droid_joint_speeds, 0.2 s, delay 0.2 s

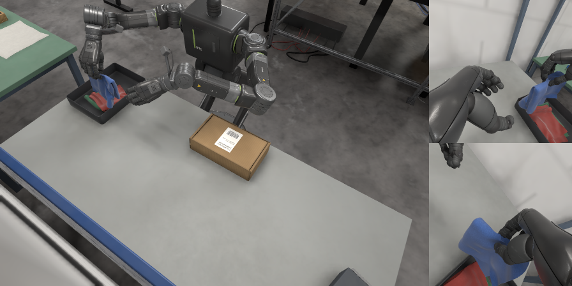R joints 94 42 -53 93 73 -92 23, 558 -204 1095, 1 0 -100, 93 37 1, 0, tips 14 43 122, 18 58 126, 4 57 125, -13 52 122, -28 53 110. L joints 94 37 -68 98 85 -47 66, 550 -13 1111, -10 -77 -63, -97 20 -10, 55, tips 15 -12 124, 21 -81 125, 4 -82 126, -12 -82 121, -27 -84 109. Torso joints 231. Base. Camera 1081 671 1883, -51 -31 -80, -55 83 3

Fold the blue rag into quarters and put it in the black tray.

[0.05, -0.24, -0.09, -0.06, -0.04, -0.03, 0.15, 1.00, 0.000, 0.000, 0.000, 0.000, 0.000, 0.000, 0.000, 0.000, 0.000, 0.000, 0.000, 0.000, 0.000, 0.000, 0.000, -0.02, -0.07, -0.02, 0.05, -0.35, 0.05, 0.67, 0.43, 0.000, 0.000, 0.000, 0.000, 0.000, 0.000, 0.000, 0.000, 0.000, 0.000, 0.000, 0.000, 0.000, 0.000, 0.000, 0.000, 0.000, 0.000, 0.00]
